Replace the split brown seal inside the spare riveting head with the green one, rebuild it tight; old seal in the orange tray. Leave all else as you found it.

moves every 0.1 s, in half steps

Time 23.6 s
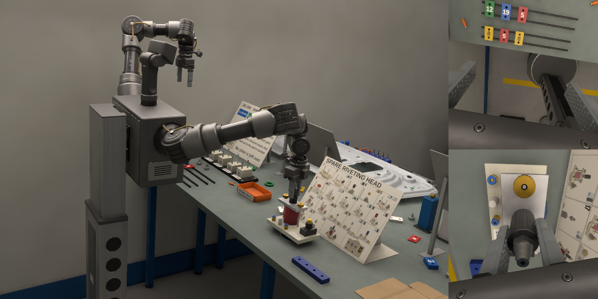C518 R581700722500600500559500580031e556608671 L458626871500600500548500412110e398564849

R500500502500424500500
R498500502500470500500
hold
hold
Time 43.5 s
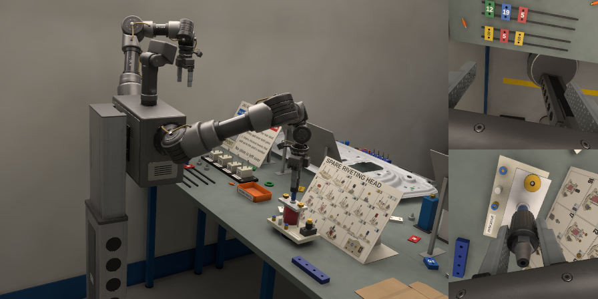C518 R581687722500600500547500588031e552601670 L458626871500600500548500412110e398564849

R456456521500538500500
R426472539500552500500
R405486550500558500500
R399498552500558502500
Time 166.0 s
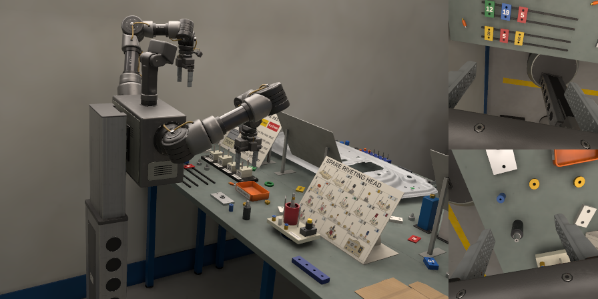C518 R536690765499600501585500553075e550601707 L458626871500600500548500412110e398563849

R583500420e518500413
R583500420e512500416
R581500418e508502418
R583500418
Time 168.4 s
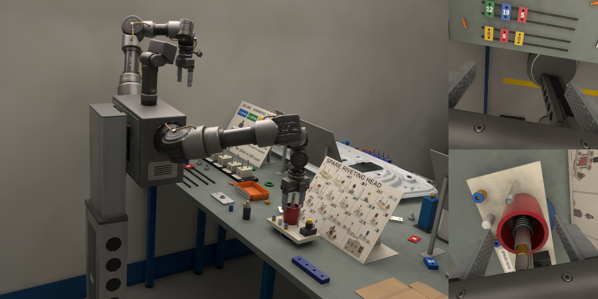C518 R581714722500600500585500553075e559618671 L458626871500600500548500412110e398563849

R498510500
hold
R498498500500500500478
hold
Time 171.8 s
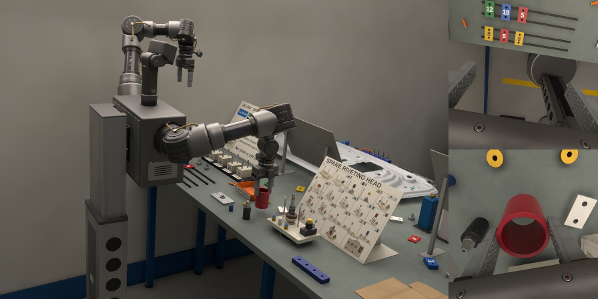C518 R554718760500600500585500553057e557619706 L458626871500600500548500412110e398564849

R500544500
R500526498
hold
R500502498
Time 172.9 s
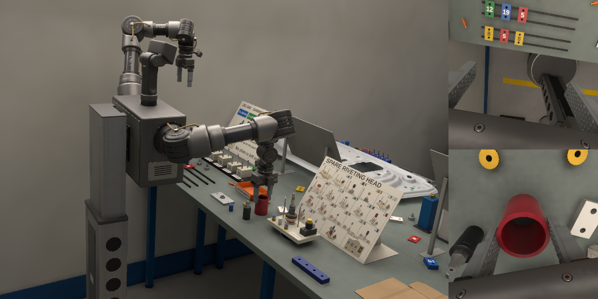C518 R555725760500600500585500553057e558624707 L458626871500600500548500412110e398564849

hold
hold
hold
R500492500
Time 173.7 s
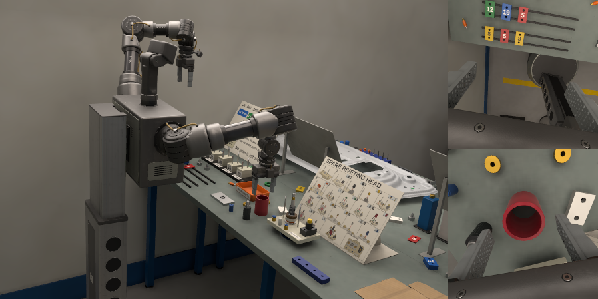C518 R554715760498600504589500546077e558618702 L458626871500600500548500412110e398564849

R514400482529566509500
R523410471531570506500
R531426460533572504500e493486372
R542440449532572498478
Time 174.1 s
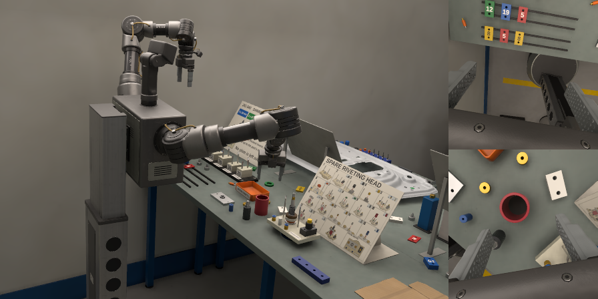C518 R560695753503596528600500492077e558613678 L458626871500600500548500412110e398564849

R550454434532572494500
R559466420531572490500
R566482410529568489500
R569494405526566485500
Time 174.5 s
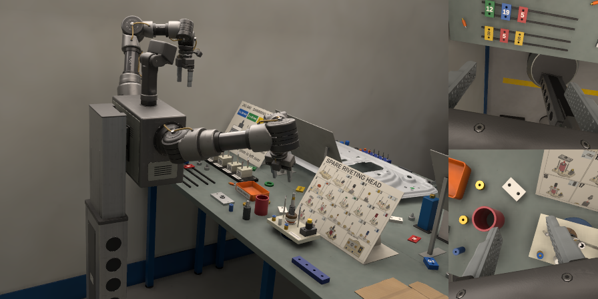C518 R573689737527587541584500445055e554617651 L458626871500600500548500412110e398564849

R568504407522566481500e469528413
R555514421518560480500
R535524452512546482500
R517528478507532489500
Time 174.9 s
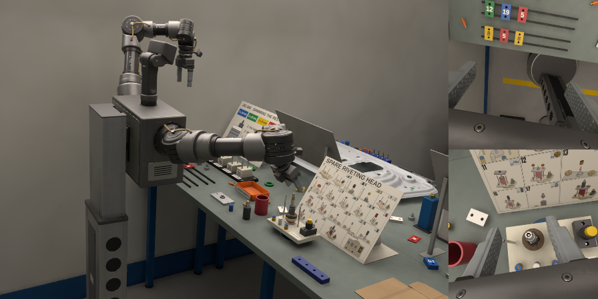C518 R582692723552578536557500418055e549623639 L457626870500600500548500412110e398564849

R508518497503516494500
R502508502
hold
R498500498
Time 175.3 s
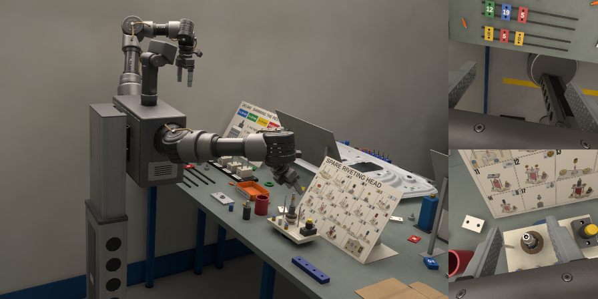C518 R583694723555576534553500415055e551624640 L458626871500600500548500412110e398564849

hold
hold
R502520500
R502540500
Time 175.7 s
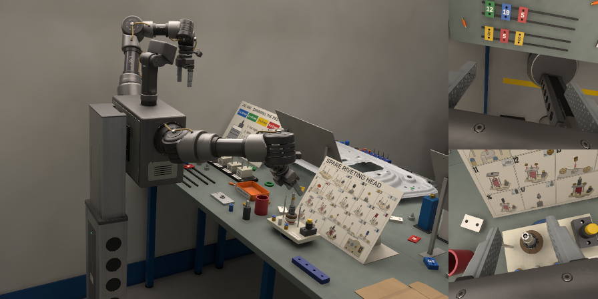C518 R583696723555576534553500415055e551625640 L458626871500600500548500412110e398564849

R500552500
R500554498
R500556500
R500556500e506530503
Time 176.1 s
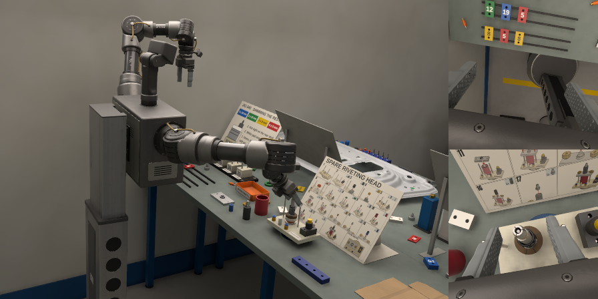C518 R583706723555576534553500415055e552632641 L458626871500600500548500412110e398564849

R498558500
R498556500
R500552498
R500540500
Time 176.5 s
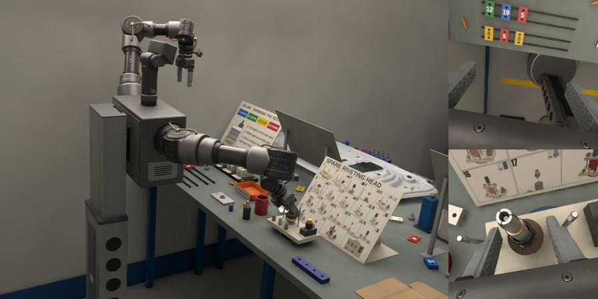C518 R583719723555576534553500415055e553639641 L458626871500600500548500412110e398564849

R500524500
hold
hold
R498498500500500500497
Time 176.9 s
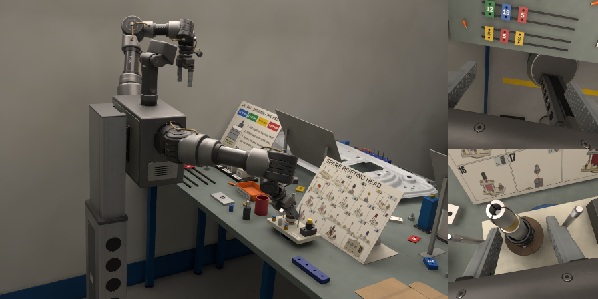C518 R583721723555576534553500415055e553641641 L458626871500600500548500412110e398564849

R498500500500500502496
R500500500
R500500500500500500497
hold
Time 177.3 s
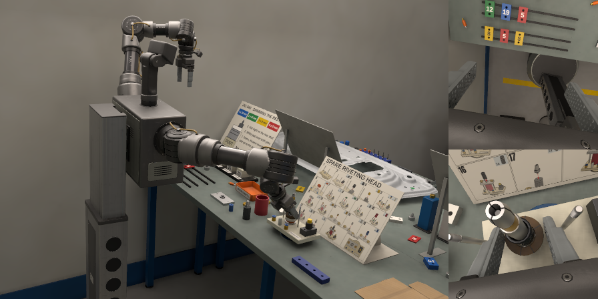C518 R583721723554577534553500415048e553641641 L458626871500600500548500412110e398564849

R500500500500500500497
hold
hold
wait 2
R500486500
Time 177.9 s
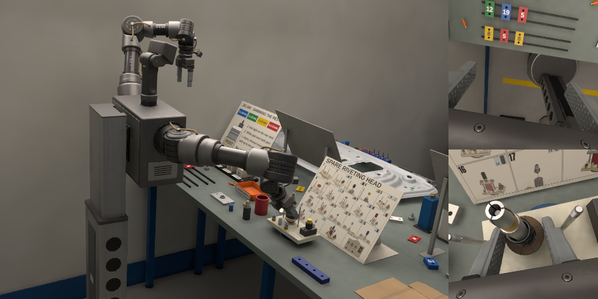C518 R583721723554577534553500415046e553641641 L458626871500600500548500412110e398564849

R500472500
R500460500
R498460500
R500460500
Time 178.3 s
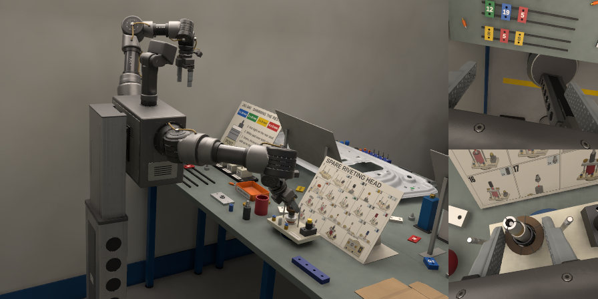C518 R583714723554576535553500415046e553637640 L458626871500600500548500412110e398564849

R500462500
R500456500e496464500
R500444500
R500426500
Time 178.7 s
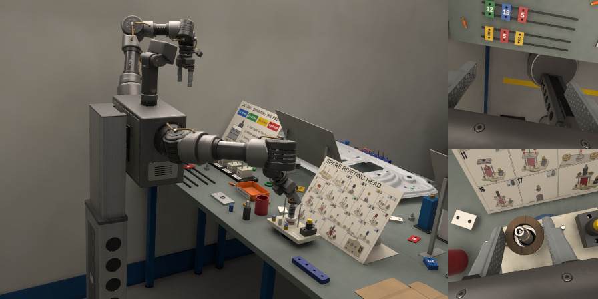C518 R583705723554577535553500415046e552630640 L458626871500600500548500412110e398564849

R497414506
R484420532
R469440564
R457468594e531434621
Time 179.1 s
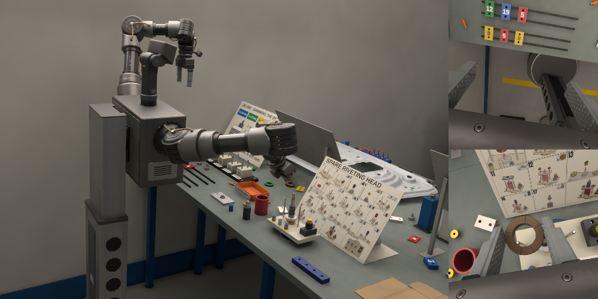C518 R580689729554577535553501415046e553619647 L458626870500600500548500412110e398564849

R451488609e528438650
R447500611
R445500611
R446500607e486448657
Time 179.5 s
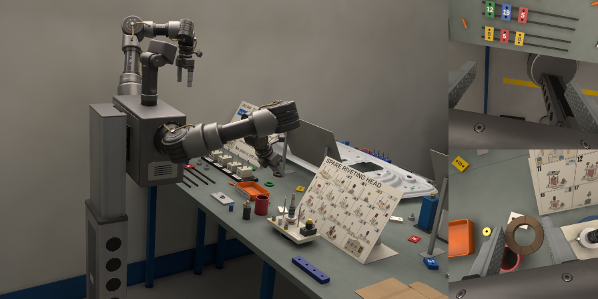C518 R569688751554577534553500415046e557609678 L458626871500600500548500412110e398564849

R444500607e472448654
R446498607e465464643
R446500607e463484631
R447500609e449480627
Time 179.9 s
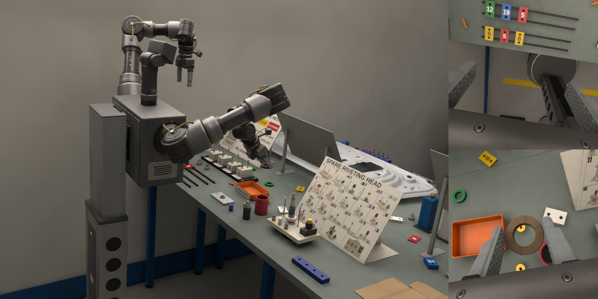C518 R557688776554577534553500415046e550601708 L458626871500600500548500412110e398563849

R447504609e438478622
R448514605e441498614
R451532596e454526602
R459562579e466552591
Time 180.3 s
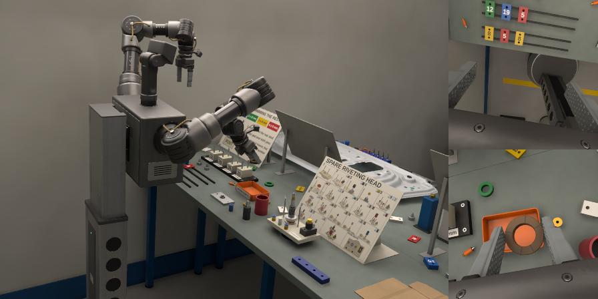C518 R547691795554577534553500415046e538601732 L457626871500600500548500412110e398564849

R472584556
R485582528
R495562511e509560523
R500532500
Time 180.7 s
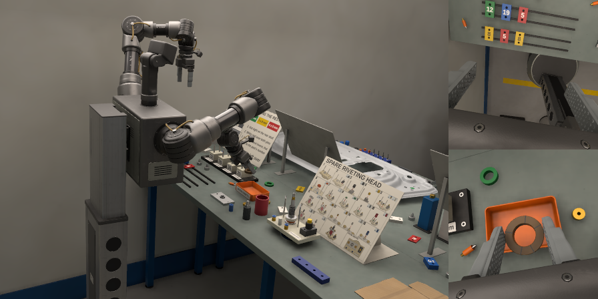C518 R543707803554577534553500415046e535614744 L458626871500600500548500412110e398564849

hold
hold
hold
hold
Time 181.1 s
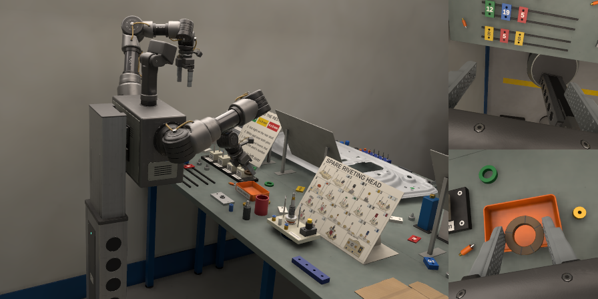C518 R543708802554577534553500415046e536616744 L458626871500600500548500412110e398564849

R509516509
R517536520
R524562531
R528576535e512582513
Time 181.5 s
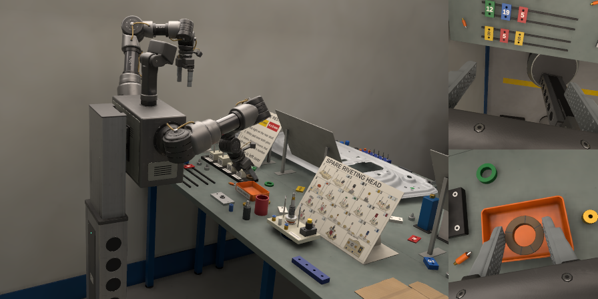C518 R546717807554577534553500415046e537622746 L458626871500600500548500412110e398564849

R523580527e515590506
R514574516e510580503
R505564505e508568499
R500554500e509562495
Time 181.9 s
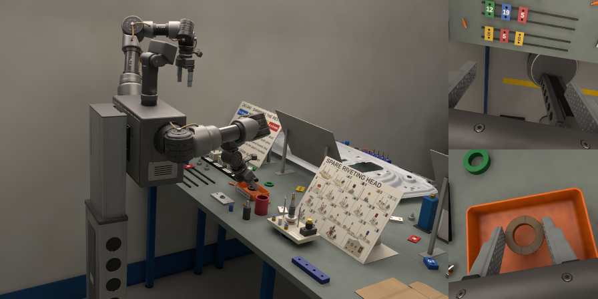C518 R549731810554577534553500415046e539639747 L458626871500600500548500412110e398564849

R500538498e509546493
R500526500
hold
hold
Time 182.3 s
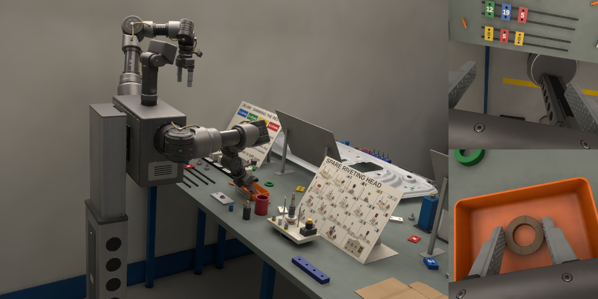C518 R549736810554577534553500415046e540645746 L458626871500600500548500412110e398564849

hold
R500500498
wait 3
R500500498
hold
hold
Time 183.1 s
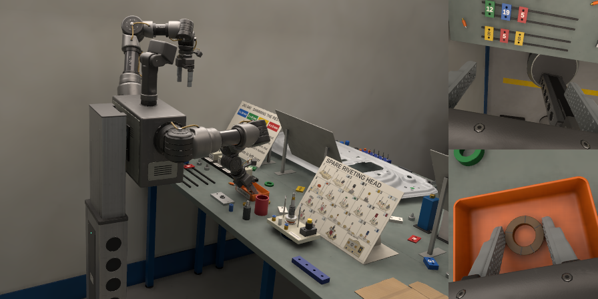C518 R549736810554577534553500415046e540645746 L458626871500600500548500412110e398564849

hold
R500500500500500500508
hold
hold
hold
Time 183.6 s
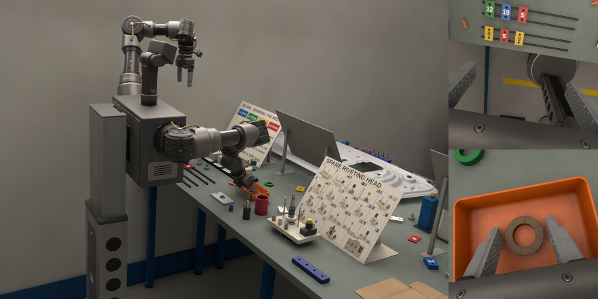C518 R549736810554577534553500415054e540645746 L458626871500600500548500412110e398564849

R500490500
R500472500
R500450500500498500500
R500430500500496500500
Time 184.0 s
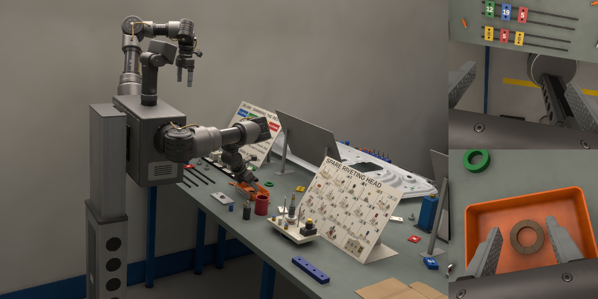C518 R549731810554577535554500416054e540642745 L458626871500600500548500412110e398564849

R507418509500490500500
R517414526500478500500
R532428547500468500512
R550454565500466500500e515474474
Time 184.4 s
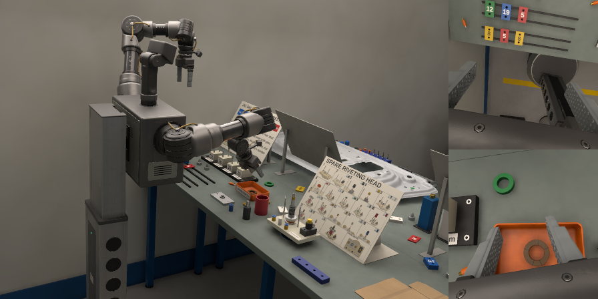C518 R552715815549577542565500424054e544630740 L457626871500600500548500412110e398564849

R562480577500468500500e505496491
R565494585500470500500e497516506
R560512581500470500500e492534517
R551532570502468500500e490546521
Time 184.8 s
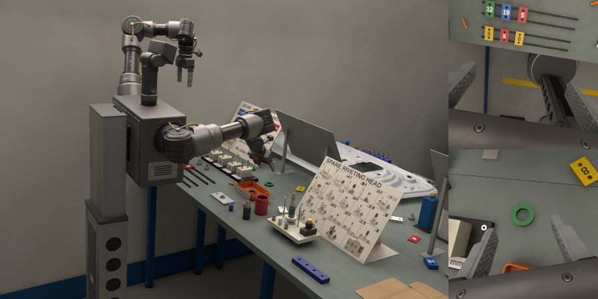C518 R564713832539577550579500439066e543632741 L458626871500600500548500412110e398564849

R536546550502470500500
R517548526502478500500
R505536509502486500500
hold
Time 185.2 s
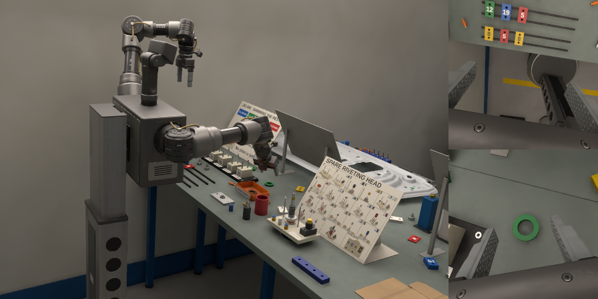C518 R569722839530577557589500454066e542641743 L458626871500600500548500412110e398564849

R500506500
hold
hold
hold
hold
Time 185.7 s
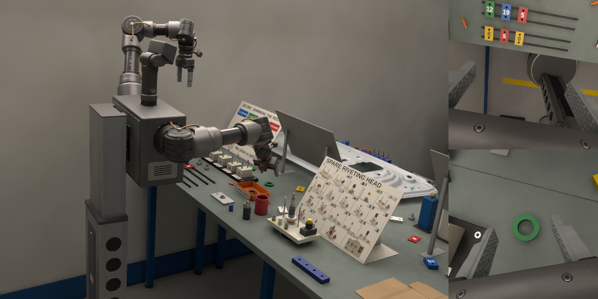C518 R569722839530577557589500454066e542641743 L458626871500600500548500412110e398564849

R503514508500500500490
R506528517
R507540523
R509544523e477556523
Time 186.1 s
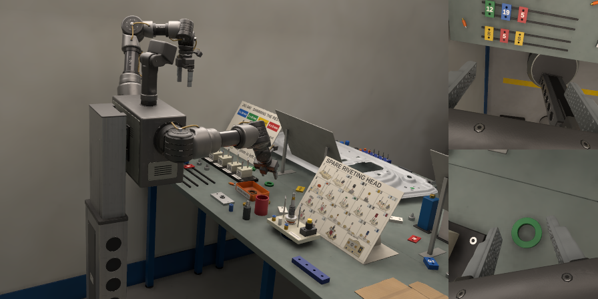C518 R570728842529577557589500454056e539646746 L458626871500600500548500412110e398564849

R508542513
R505536505
R500530502
R498526500
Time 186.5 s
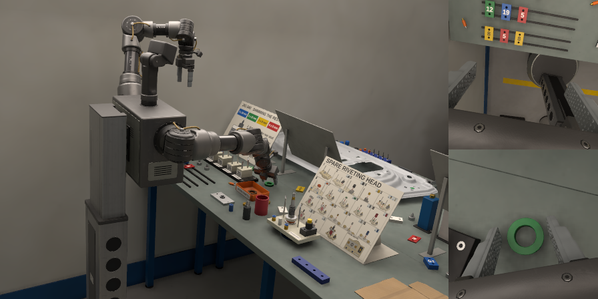C518 R571735844530577557589500454056e536655749 L458626871500600500548500412110e398564849

R500516498
R500506500
hold
R500498500500500500480
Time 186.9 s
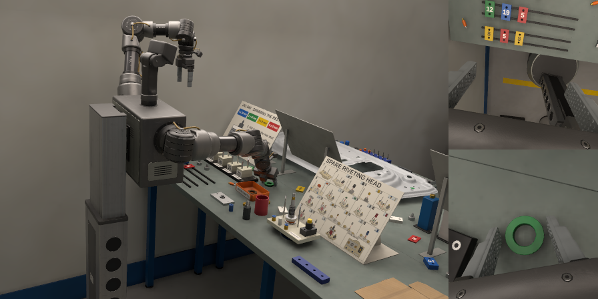C518 R571737844530577557589500454056e535657749 L458626871500600500548500412110e398564849

hold
hold
R500500500
hold
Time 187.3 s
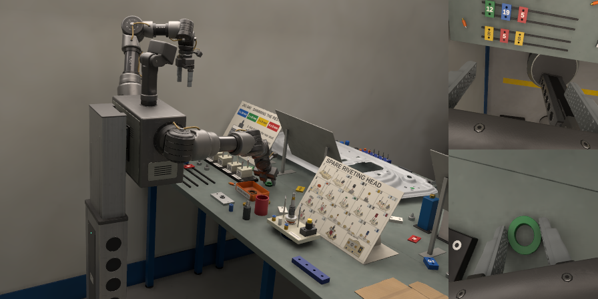C518 R571737844530577557589500454039e535657749 L458626871500600500548500412110e398564849

hold
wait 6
R500480502
R500456502
R502428500500502500500
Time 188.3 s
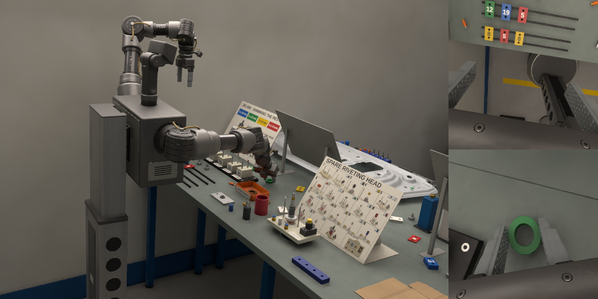C518 R571733844530576557589500454038e536654749 L458626871500600500548500412110e398564849

R500412496500504500500
R500396496500508500500
R501388492500510500500
R504388481500512500500
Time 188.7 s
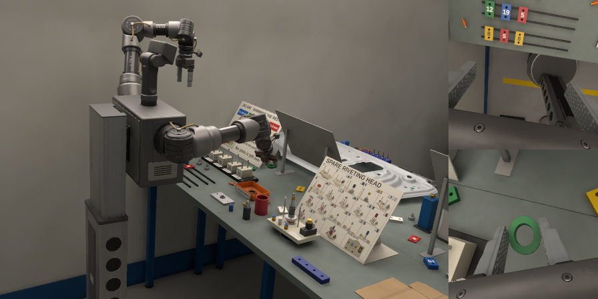C518 R571710843533576556586500449038e539639746 L458626871500600500548500412110e398564849

R504394465500512500500
R507406443498514500500
R509418420498514502500
R509444404500514502500e537440421
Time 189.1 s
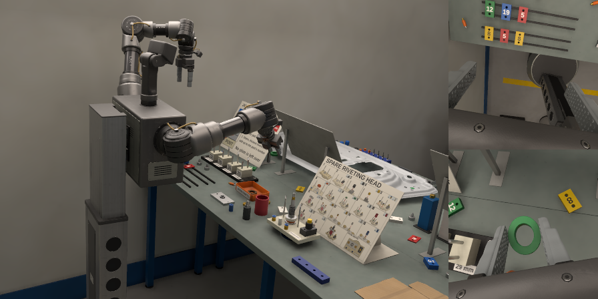C518 R573691830538576552581500441038e544624736 L458626871500600500548500412110e398564849

R511462392500514500500e538450413
R511482386498512500500e537464407
R510494384498512502500e535476405
R510500382498510502500e531484404
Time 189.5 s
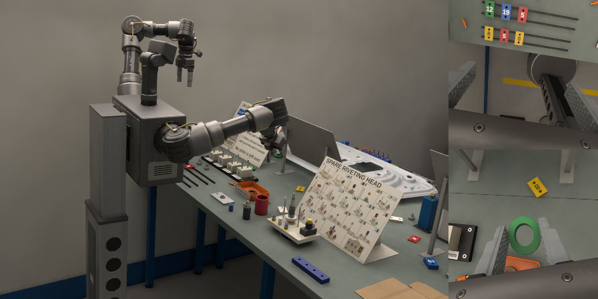C518 R575687807543576549575500434038e552615718 L458626871500600500548500412110e398564849

R510502384500510500500e527488404
R512502382500512500500e523492403
R510504382498512502500e517492403
R510506380498510502500e510492402
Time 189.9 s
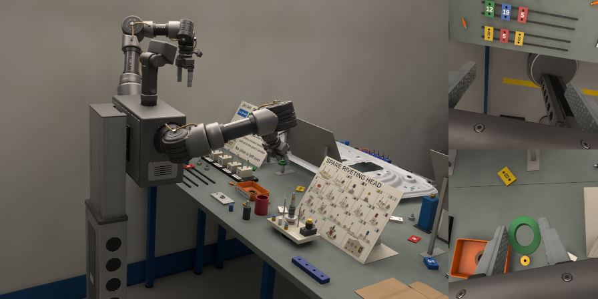C518 R577687783546576545570500428038e557613698 L458626871500600500548500412110e398564849

R510504384498510500500
R508502384498512500500
R510502382498512500500
R510502384500510500500
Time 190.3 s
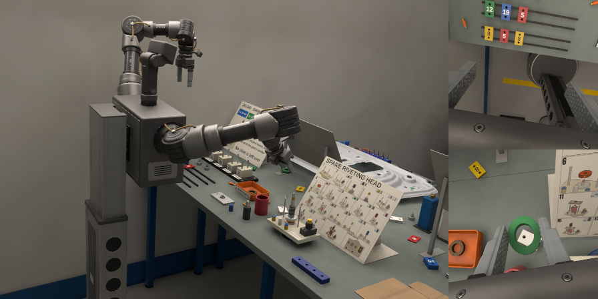C518 R579688760550576541564500423038e558613678 L458626871500600500548500412110e398564849

R510502384500510502500
R508502382500512502500e479508392
R508502384498512500500e473510394
R509506386498510500500e467518395
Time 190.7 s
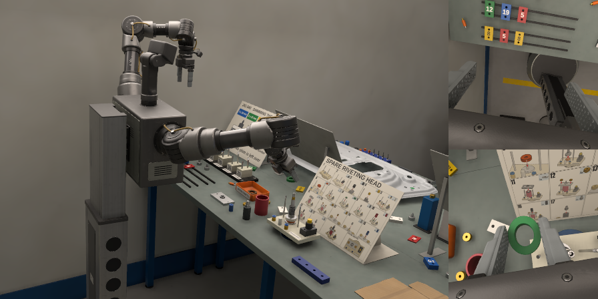C518 R582688736552576538558500419038e554615655 L458626871500600500548500412110e398564849

R508512396500510500500
R505526427500510500500 L500500500
R504534463
R503526490498504500500
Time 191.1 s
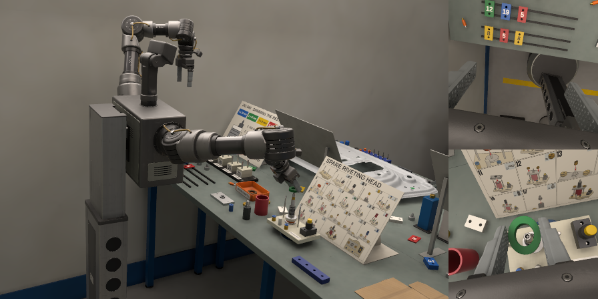C518 R583693723554576535554500416038e550621641 L458626870500600500548500412110e398564849

hold
hold
hold
hold
